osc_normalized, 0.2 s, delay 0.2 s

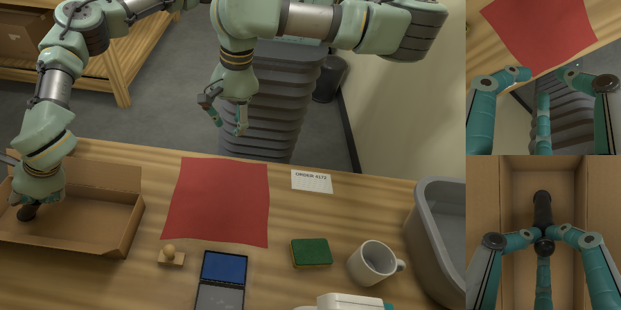R 610 -511 120, 0 -51 -86, -86 43 -26, 9, tips 0 -12 145, 12 5 145, -11 6 145. L 443 -86 270, 0 0 -100, 0 -100 0, 35, tips 0 26 146, 22 -13 146, -22 -13 146. Camera 890 -54 676, -66 -3 -75, -12 99 6

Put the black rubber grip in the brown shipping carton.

[0.007, 0.089, -0.103, 0.115, -0.012, 0.005, 1.00, 0.000, 0.000, 0.000, 0.000, 0.000, 0.000, 0.006, -0.004, -0.003, 0.004, -0.004, -0.002, 0.000, 0.000, 0.000, 0.47, 0.000, 0.000, 0.000, 0.000, 0.000, 0.000, 0.000, 0.000, 0.000]
